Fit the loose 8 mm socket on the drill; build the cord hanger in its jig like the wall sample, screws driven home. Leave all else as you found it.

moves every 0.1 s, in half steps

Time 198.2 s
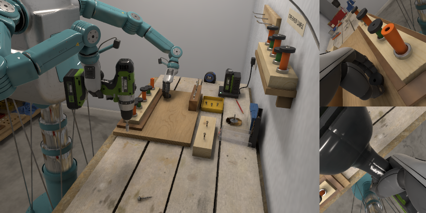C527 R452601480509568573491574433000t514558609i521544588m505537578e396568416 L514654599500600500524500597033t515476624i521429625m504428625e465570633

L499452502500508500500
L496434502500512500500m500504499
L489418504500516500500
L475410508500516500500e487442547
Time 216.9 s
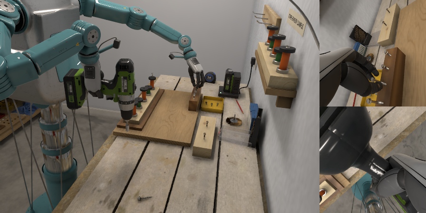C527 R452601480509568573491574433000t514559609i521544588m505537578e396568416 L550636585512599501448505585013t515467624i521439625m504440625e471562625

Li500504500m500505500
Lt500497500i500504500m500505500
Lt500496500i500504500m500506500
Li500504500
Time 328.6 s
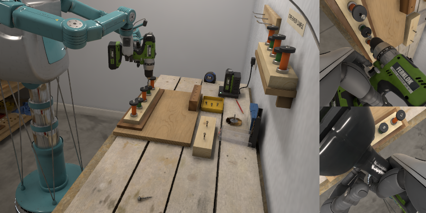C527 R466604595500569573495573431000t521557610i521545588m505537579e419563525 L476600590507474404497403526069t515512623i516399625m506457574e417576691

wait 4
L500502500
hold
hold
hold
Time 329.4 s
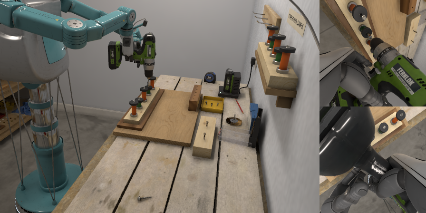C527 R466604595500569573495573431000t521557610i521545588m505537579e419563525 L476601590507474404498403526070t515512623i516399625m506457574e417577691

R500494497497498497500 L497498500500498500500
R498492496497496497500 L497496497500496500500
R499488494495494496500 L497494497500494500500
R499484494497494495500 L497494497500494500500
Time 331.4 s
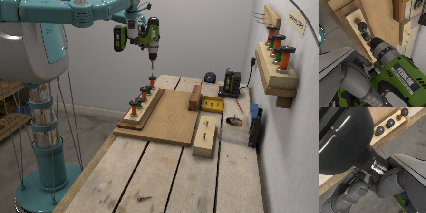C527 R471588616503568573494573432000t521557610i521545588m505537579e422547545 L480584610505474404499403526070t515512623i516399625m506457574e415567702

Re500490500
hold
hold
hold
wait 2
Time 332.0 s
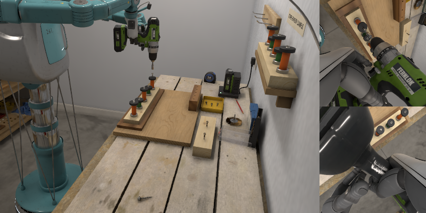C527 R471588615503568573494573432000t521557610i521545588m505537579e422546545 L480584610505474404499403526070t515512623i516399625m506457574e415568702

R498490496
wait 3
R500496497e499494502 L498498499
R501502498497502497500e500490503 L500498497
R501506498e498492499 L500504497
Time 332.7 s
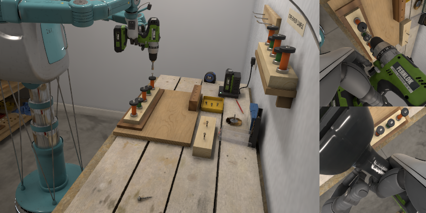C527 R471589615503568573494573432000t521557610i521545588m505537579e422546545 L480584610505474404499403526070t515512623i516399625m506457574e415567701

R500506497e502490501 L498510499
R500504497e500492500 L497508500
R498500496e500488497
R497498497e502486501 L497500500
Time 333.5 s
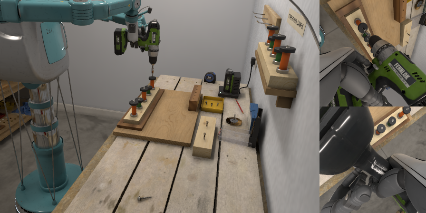C527 R471593615503568573493573432000t521557610i521545588m505537579e422545545 L480586610505474404499403526070t515512623i516398625m506457574e415568701

L498498499
Li500499499
hold
hold
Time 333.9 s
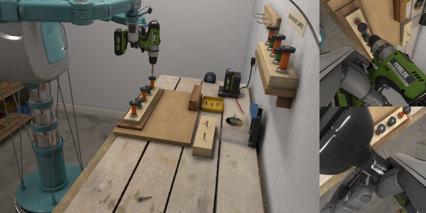C527 R471593615503568573493573432000t521557610i521545588m505537579e422545545 L480586610505474404499403526071t515512623i516397624m506457574e415568701

R497492497496498499500 L497484500
R497496497496498502500 L497472500
R497500497496500502500 L497470500i500497499
R497504497496500502500 L497474497
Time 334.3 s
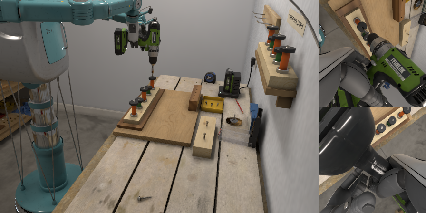C527 R471593615501568573492573432000t521557610i521545588m505537579e422545545 L480583610505475403499403525074t515513623i516391622m506457574e415567702

R498508496496500505500 L498480499i499503501
R498510496 Li498507503
R497512497 L500494500i498510504
R497512497 L498498499i498513505
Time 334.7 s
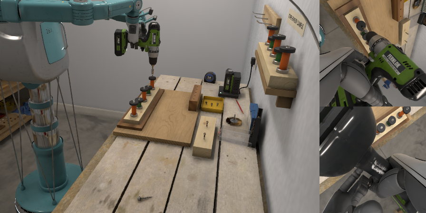C527 R471594615500569573491572432000t521557610i521545588m505537579e422546546 L480581610505474403499403525077t515513623i516384619m506457574e415566702

R498510496 L498500499i499516506
R500510497499500504500 L500502500i499518507
R500508497e498504506 L500502500i499519507
R497508497e499504504 L499502502i499521507
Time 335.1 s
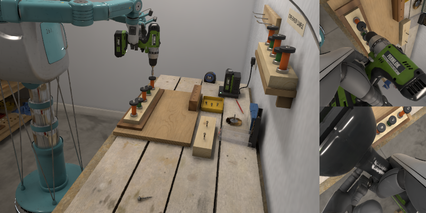C527 R471595615500569572492572431000t521557610i521545588m505537579e422546546 L480583610505474403499403526076t515513623i516386620m506457574e415567701

R497508497e499502502 L498500499i499522507
R497506497e499502504 L498498499i499523507
R500506497e499504507 L498498499i499524507
R498506499e499504507 L498498499i500524507
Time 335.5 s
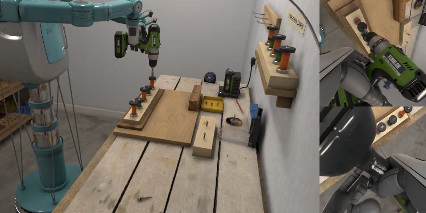C527 R471597615500569573491572431000t521557610i521545588m505537579e422547546 L480585610505474403499403526075t515513623i515389621m506457574e415568701

R497506497e501502506 L497496500i500525507
R497506497e499502502 L497494500i500525507
R497506497e501504506 L498494499i499526507
R497506497e499506504 Li499527506
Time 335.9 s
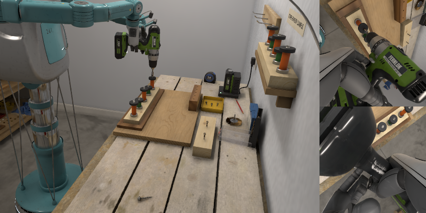C527 R471598615500569573491572431000t521557610i521545588m505537579e422548546 L480586610505475403499403525074t515513623i516390622m506457574e415568701

R496506499e501502506 L498492499i499527506
R496506499e499504504 L497490497i500528506
R497506497e499502502 L497490497
R497508497e499502502 L497492497i500527506
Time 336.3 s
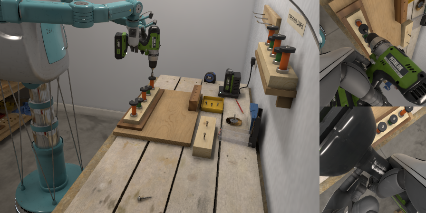C527 R471598615500569572491572431000t521557610i521545588m505537579e422548546 L480587610505475403499403525072t515513623i515394623m506457574e415569701

R498508499500502500500e500504500 L500494497
R498506499500502500500e502504501 L500496497
Re500502500 L498498499
R498504499499500502500 L498498499
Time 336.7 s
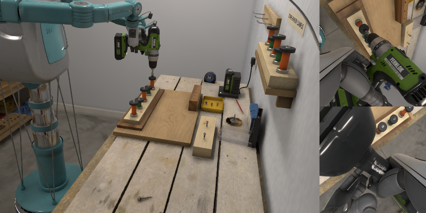C527 R471599615501569572492572431000t521557610i521545588m505537579e422548546 L480588610505475403499403525071t515513623i515396624m506457574e415569701

R498500499 L498498499
L498500499i500522504
R498500499498500499500 L498500499i500520503e500498500
L497500497i500518503e502496501
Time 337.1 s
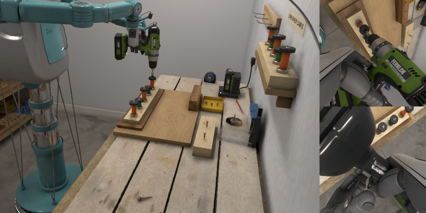C527 R471599615501569572493572431000t521557610i521545588m505537579e422548546 L480590610505475403499403525068t515512623i515401626m506457574e415570700

L497500497i500515502e499496502
R498498499 L498500499498498499500i500512502
R500498497500500500500 L498500499i500509501
R498498496498498499500 L497502497i501507501
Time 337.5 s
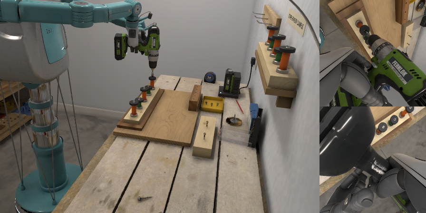C527 R471599615501569572493572431000t521557610i521545588m505537579e422548545 L480591610506474404498403526067t515512623i515404626m506457574e414570700

L497502497499498502500i501504500
L498506499i500501500
R498496499 L498514499500498500500i500499499
R500496497497498500500 L498522499i500497499
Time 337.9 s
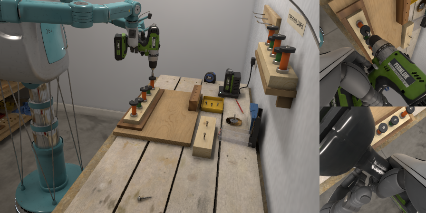C527 R471599615500569572494572431000t521557610i521545588m505537579e422548545 L480593609507474404498403526068t515512623i515403626m506457574e414571700

R500496497 L498518499i500496498
L498510499i500493497
Li500491497
hold
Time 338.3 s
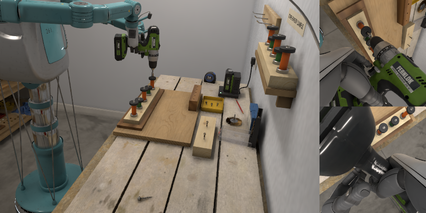C527 R470599614500569572495572431000t521557610i521545588m505537579e422548545 L480595609507474404498403526068t515512623i515401626m506457574e414572700

Li500493498
hold
hold
L502502501
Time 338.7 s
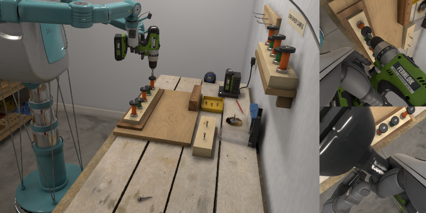C527 R470599614500569572495572431000t521557610i521545588m505537579e422548545 L480595609507474404498403526072t515512623i515395624m506457574e414572700

hold
hold
hold
R500494497498500499500 L500500497500498500500
R498492496498498499500 L500498497500496500500
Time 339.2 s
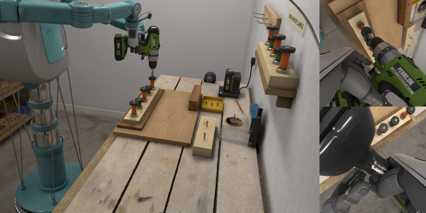C527 R470599614500569573495572431000t521557610i521545588m505537579e422548544 L480595609508474404498403526072t515512623i515394624m506457574e414572700

R499490494497496497500 L497496497500494500500
R498486493497494497500 L497494497500494500500
R498480493497494497500 L497492497500494500500
R498474496495496496500 L496486499500496500500
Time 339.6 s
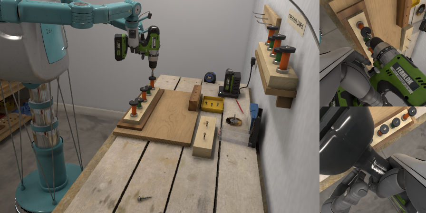C527 R470598613497568573498573432000t521557610i521545588m505537579e422548543 L480594609512474404497403526072t515512623i515394624m506457574e413571701

R497466497 L494476516
R497458500495502496500 L494466539500502500500
R501448506495508496500 L495458563500508500500
R501446511495512496500e497468510 L497454576500512500500
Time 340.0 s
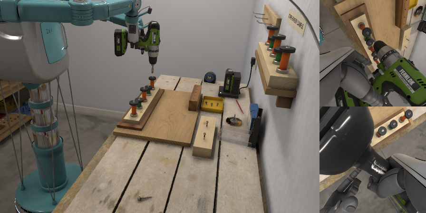C527 R470593613498568573497573432000t521557610i521545588m505537579e422545543 L480589614512474404497403526072t515512623i515394624m506457574e411568706

R500456510495510496500e498472509 L497464570500512500500e488476521
R499470504495506496500e496482505 L497476554498508499500
R497480500e497488503 L497488529
R497490497495502496500e500492503 L498498509
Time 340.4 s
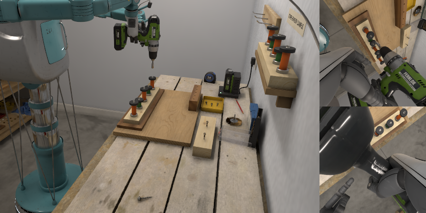C527 R471586615502568573493573432000t521557610i521545588m505537579e422542545 L479583627505474404499404526072t515512623i515394624m506457574e409565709

R498490499e497492497
R500492497495500496500e498492499
Re499490502
hold
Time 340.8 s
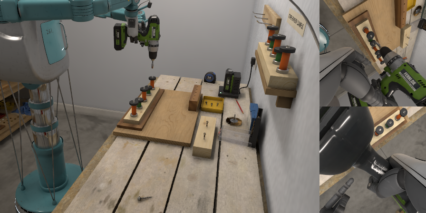C527 R471586616503568573493573432000t521557610i521545588m505537579e422542545 L479583628505474404499404526072t515512623i515394624m506457574e409565709

hold
hold
hold
L496498499
R496492499
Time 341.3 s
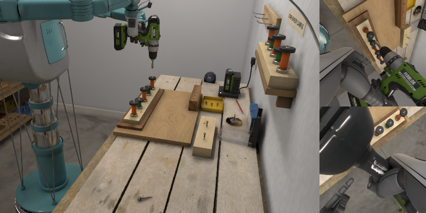C527 R471586616503568573493573432000t521557610i521545588m505537579e422541545 L479582627505474404499404526072t515512623i515394624m506457574e409565709

hold
hold
hold
hold
Li501500500m500500504
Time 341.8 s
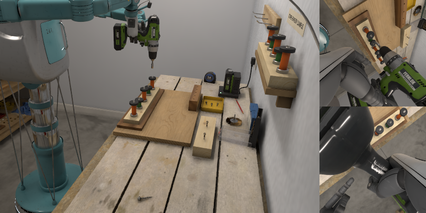C527 R470587616503568573493573432000t521557610i521545588m505537579e422542545 L479582627505474404499404526072t515512623i515394624m506457574e409565709

Li503500500m499495523
Li505500500m498472544
Li505499500m499448543
Lm499445526
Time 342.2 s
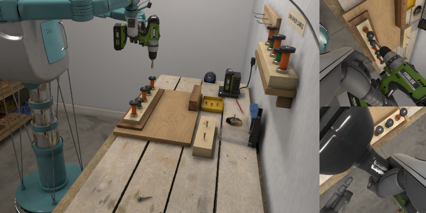C527 R471587616503568573493573432000t521557610i521545588m505537579e422542545 L479582627505474404499404526079t515513623i519395624m505443610e408565709

Lm500463507
Lm500483500
hold
hold
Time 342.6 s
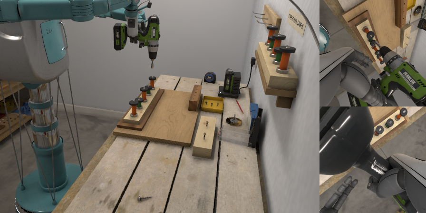C527 R471587616503568573493573432000t521557610i521545588m505537579e422542545 L479582627505474404499404526096t515512623i521394624m504394625e409565709

B501496500
B503491499
B505484499
B506477498
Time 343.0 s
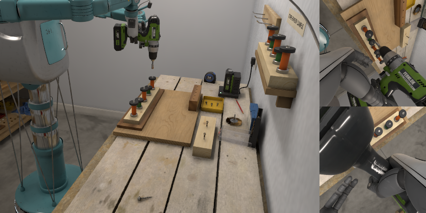C527 R471587612503568573493573432000t521557610i521545588m505537579e423542541 L480582624505473404499404527096t515512623i521394624m504394625e409565705

B508470498
B509464497
B511459497
B513454497
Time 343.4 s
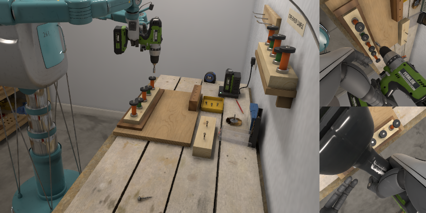C527 R473587598503568573492573432000t521557610i521545588m505537579e425542525 L482582610504473404499404526096t515512623i521394624m504394625e413565690

B514449496
B515444496
B516440495
B517437495
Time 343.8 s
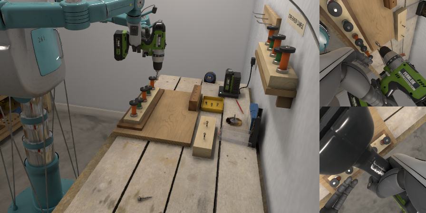C527 R478587569504568573491573432000t521557610i521545588m505537579e428542499 L487582581503474404499404526096t515512623i521394624m504394625e418565664

B517435495
B518433495
B518432495
B518431495
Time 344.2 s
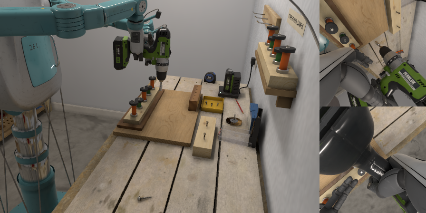C527 R482587537505568573490573432000t521557610i521545588m505537579e431542468 L491582549501474404500404526096t515512623i521394624m504394625e424565633

B519430495
B519431495
B518432495
B517434495
